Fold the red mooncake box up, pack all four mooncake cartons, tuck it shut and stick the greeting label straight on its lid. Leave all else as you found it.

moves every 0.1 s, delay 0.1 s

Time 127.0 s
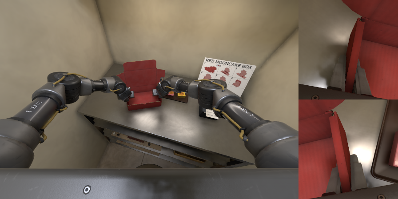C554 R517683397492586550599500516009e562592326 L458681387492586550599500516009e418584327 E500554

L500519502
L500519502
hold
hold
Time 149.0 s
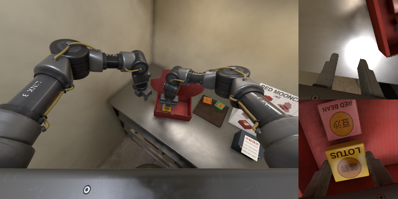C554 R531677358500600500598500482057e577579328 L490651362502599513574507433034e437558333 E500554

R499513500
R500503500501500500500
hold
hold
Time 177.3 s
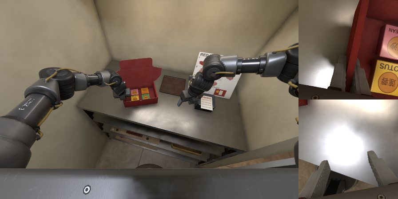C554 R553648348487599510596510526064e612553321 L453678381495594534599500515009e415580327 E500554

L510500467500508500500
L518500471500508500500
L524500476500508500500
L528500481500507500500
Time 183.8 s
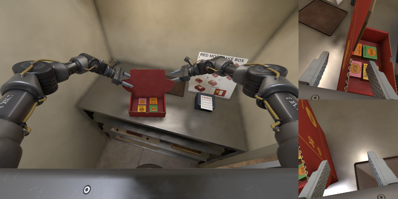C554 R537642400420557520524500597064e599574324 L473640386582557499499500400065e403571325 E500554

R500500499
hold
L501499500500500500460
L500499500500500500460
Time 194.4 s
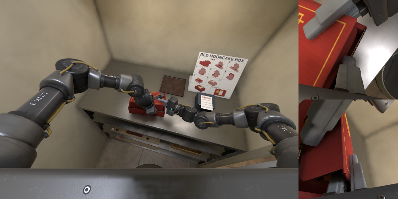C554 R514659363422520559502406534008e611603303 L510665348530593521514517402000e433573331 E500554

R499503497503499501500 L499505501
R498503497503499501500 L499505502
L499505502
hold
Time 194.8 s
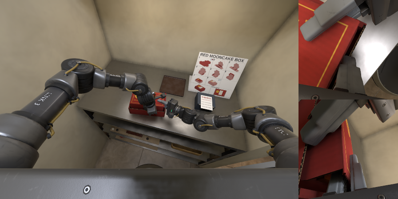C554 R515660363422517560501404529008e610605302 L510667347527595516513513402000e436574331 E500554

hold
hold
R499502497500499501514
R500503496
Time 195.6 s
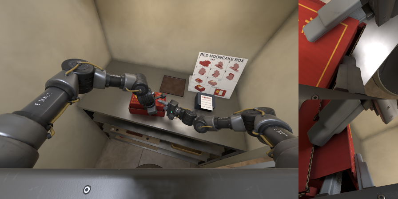C554 R515662361421516559502404528022e610607301 L510667348527595516513513402000e436574331 E500554

R534497484500493502500e525487491
R535497485499493502500e525485492
R532492500496499500500
R528485517492506498500
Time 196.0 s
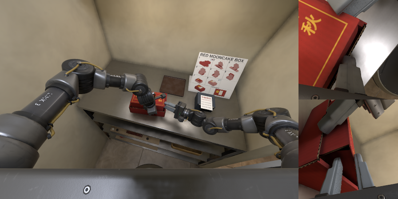C554 R527660356416514553501404528022e618603298 L510667348527595516513513402000e436574331 E500554

R521478533489512497500
R517479537488513496500
R511486526492509497500
R505493513496505498500
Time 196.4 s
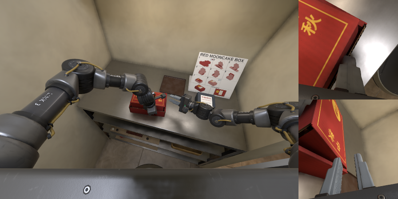C554 R535653367425525562503409540022e625593299 L510667348527595516513513402000e436574331 E500554

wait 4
R500501501
hold
R500501502
hold
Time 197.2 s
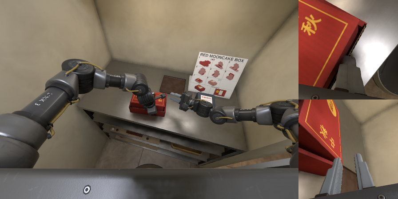C554 R535652369427527563503409542022e625591300 L510667348527595516513513402000e436574331 E500554

R500501501
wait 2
L492487496499505500500
L484470490499510500500
L477454493500509500500
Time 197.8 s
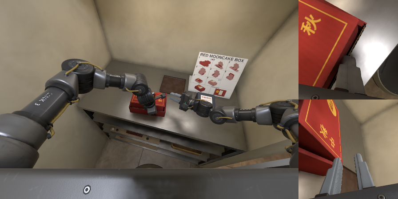C554 R535652369427527563503409542022e625591300 L509666347527595515512513401000e435573331 E500554

L476451501e473461505
R499499499e499497503 L478462521
Re499496503 L482481538
L488505539
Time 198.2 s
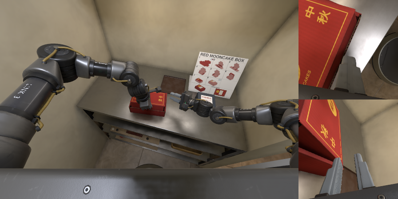C554 R536652369427527563503409542022e626591300 L501649348528595514504513401000e426560333 E500554

L492522528
L496531511
L498531501
L499528495
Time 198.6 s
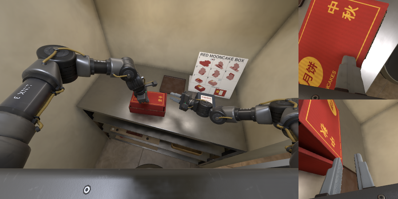C554 R535652368427527563503409542022e625590300 L498655358528595513504512401000e425563332 E500554

L499526496
L499520497
L499513499
L499508499
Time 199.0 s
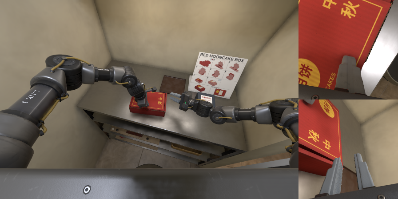C554 R535652369427527563503409542022e625590300 L497665358528595513504513401000e426571331 E500554

L498503500
L488487503499500501500
L476471507497500501500
L463466516495500502500e476470502
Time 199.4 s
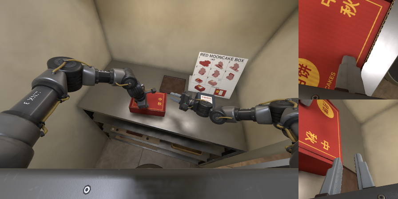C554 R535652369427527563503409542022e625591300 L496666357528595513504512401000e425571331 E500554

L454474520494501503500e478472501
L449479525493501503500e481475500
L448481526493501503500
L448480526492501504500
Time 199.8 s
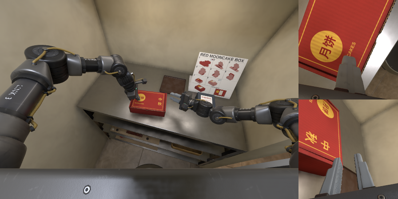C554 R535652369427527563503409542022e625591300 L480655365525597506503505400000e416561331 E500554

L452482524493501504500
L467488516
L486495507498500501500
hold
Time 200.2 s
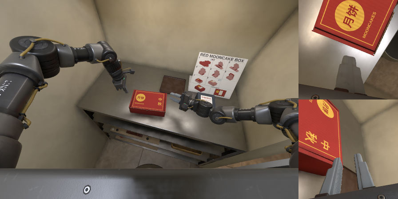C554 R535652368427527563503409542022e625591300 L463649374521598497502497400000e413555331 E500554

hold
hold
hold
hold
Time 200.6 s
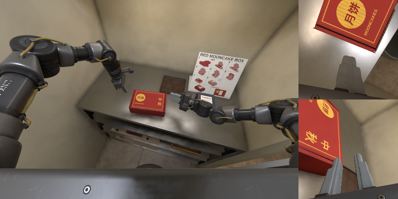C554 R535652369427527563503409542022e625591300 L462648374521598497502496400000e413555331 E500554

L499500499
hold
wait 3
R499500500
R495499499
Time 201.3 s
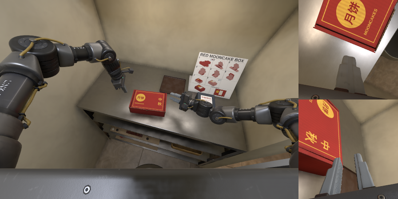C554 R535652369427527563503409542022e625591300 L462648374521598497502496400000e413555331 E500554

R490498498501500501500e498508497
R485496496501500503500e497513494
R482495495501501503500e495518493
R478493495502501504500e493519492
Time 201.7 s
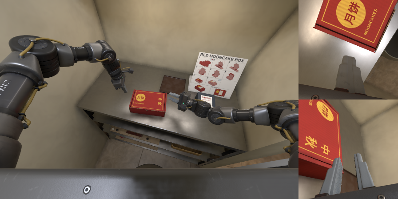C554 R532652368427525563504409541022e624593299 L462648374521598497502496400000e413554331 E500554

R475491495502502504500e492523490
R475489495502503505500e491526487
R476487494503504505500e490530483
R478485495503506506500e488532480
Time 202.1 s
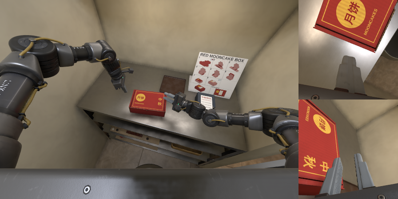C554 R523648366427520565510409539022e621601296 L462648374521598497502496400000e413554331 E500554

R483484496503507505500e488533476
R488482498503508505500e487534472
R497483499502509504500e488534467
R505484501502511504500e487533464
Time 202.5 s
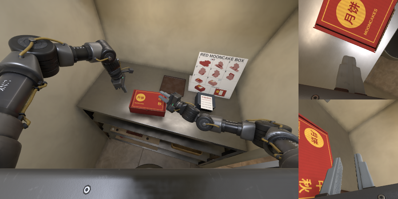C554 R517643365431514571518408535022e617613287 L462648374521598497502496400000e413554331 E500554

R515486502502513503500e487532460
R524489503501514501500e486530457
R535493502500515499500e487528453
R544497500500516497500e487525450
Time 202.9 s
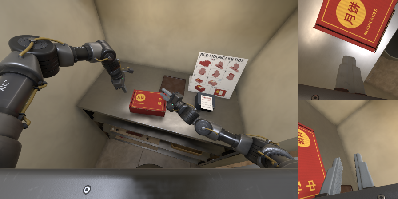C554 R521637365443509582528408529022e612625273 L462648374521598497502496400000e413554331 E500554

R552502498499517496500e488521449
R558506495498517494500e488518449
R563509490497517493500e489514448
R566512486496517491500e490511448
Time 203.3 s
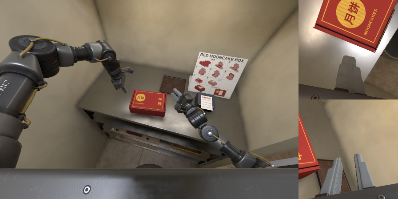C554 R540637365463513592528407525022e608634254 L462648374521598497502496400000e413554331 E500554

R568514482496516491500e490507450
R567515478495515490500e490504452
R564514475494514489500e491501455
R559513474494512489500e491499460
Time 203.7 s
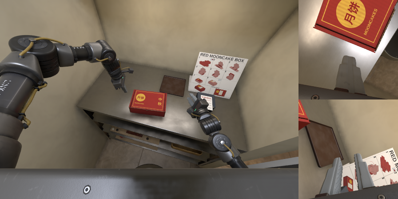C554 R565642358484522596522406525022e605636234 L462648374521598497502496400000e413554331 E500554

R553511474495511490500e492498464
R546509475495509492500e493498469
R538507478495508493500e494498475
R531505482496506494500e496498480
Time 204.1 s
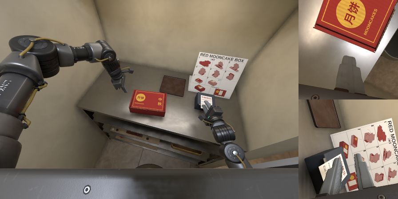C554 R586647348501530595513405530022e602635220 L462648374521598497502496400000e413555331 E500554

R521503487497504495500e496498486
R512502492
R505501496
R502501499500501500500
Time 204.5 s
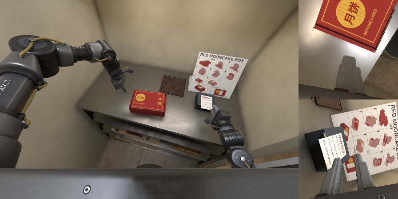C554 R595648342509534594509406533022e601634214 L462648374521598497502496400000e413554331 E500554

hold
hold
hold
hold
hold
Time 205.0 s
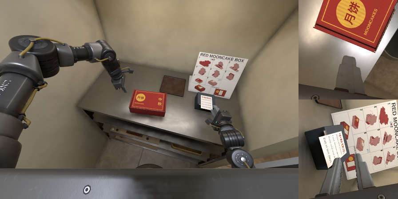C554 R596649342510534594509406533022e601634214 L462648374521598497502496400000e413554331 E500554

R500499499
hold
R500499499
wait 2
R500514503500500500508
R500528506
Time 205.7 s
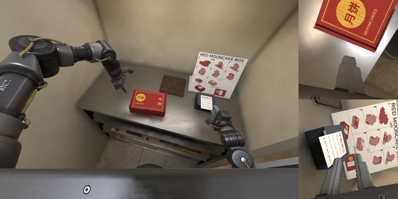C554 R596648342510534594509406533022e601634214 L462648374521598497502496400000e413554331 E500554

R500538508
R500536508
R500524506
R501510502500500499500
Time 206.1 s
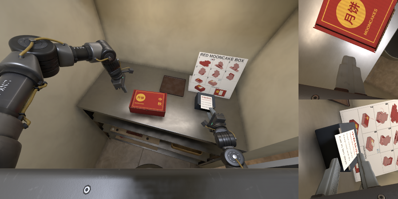C554 R596662345510534594509406533030e598636216 L462648374521598497502496400000e413554331 E500554

R500502500
hold
hold
R501505509
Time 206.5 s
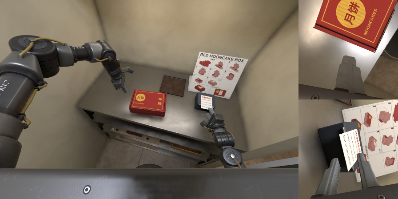C554 R596663345510534594508406533030e597637217 L462648374521598497502496400000e413554331 E500554

R502510518
R502511524
R501509521
R501504512
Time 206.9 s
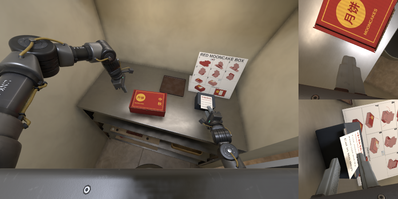C554 R597666352510534594508406533030e597638222 L462648374521598497502496400000e413554331 E500554

hold
R500500500
hold
R500500500
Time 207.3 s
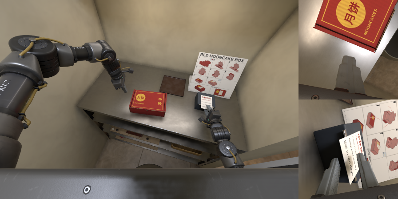C554 R597667354510534594508406533030e596639226 L462648374521598497502496400000e413554331 E500554

R500500500500500500470
hold
hold
hold
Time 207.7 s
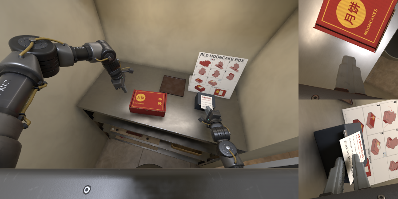C554 R597667354510534594508406533007e596639225 L462648374521598497502496400000e413554331 E500554

hold
hold
R499506495 L502501502501500500500
R497504487 L505500503504499501500
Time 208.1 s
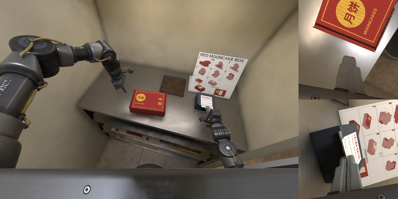C554 R597665354510531595508405530000e596639226 L462648374521598497502496400000e413555331 E500554

R494499480 L507499503506499502500
R492490474 L508498502507499502500
R491478479 L508497502508499501500
R493466489 L508498503508499501500
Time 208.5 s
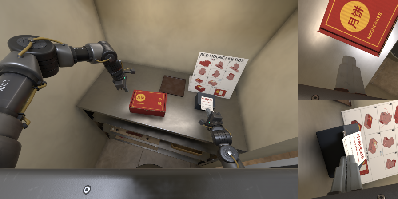C554 R595663348510533594508406533000e596638220 L464648375519598504503504400000e413554331 E500554

R492461496 L507499505507499501500
R492459499 L507500505506499502500
R492458498 L507499505506499502500
R493457497 L508499503507499502500
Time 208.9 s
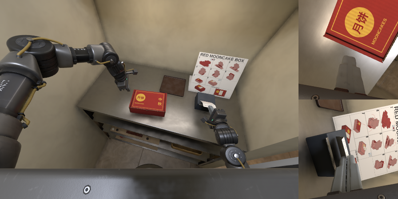C554 R592648345510534593508406533000e598637217 L467648376517598514504513401000e412554330 E500554

R493458497 L507498503507499501500
R493458498 L507499503507500501500
R494466499 L505500503505500501500
R496481499 L503501502503500501500
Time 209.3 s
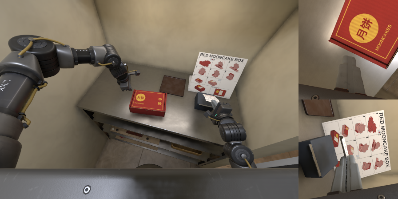C554 R589632345510534594508406533000e599637220 L470647378515596523504522403000e413554331 E500554

hold
hold
hold
R500500500e506498501
